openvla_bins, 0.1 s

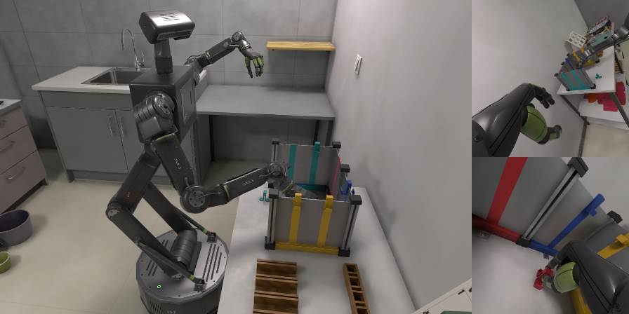R 275 220 1113, 25 89 38, 86 -2 -52, 3, tips 15 32 125, 16 56 127, 6 43 74, -10 40 66, -21 39 60. L 97 -421 1536, 19 96 22, -51 -9 85, 44, tips 15 -17 124, 23 -76 125, 6 -76 125, -10 -40 66, -21 -39 60. Base. Camera 793, 0 -87 -50

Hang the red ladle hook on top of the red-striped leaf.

128 126 126 128 128 128 0 128 131 127 128 126 127 128 128 127 128 128 127 128 128 127 128 128 128 128 128 128 119 128 128 128 128 128 128 128 128 128 128 128 128 128 128 128 128 128 128
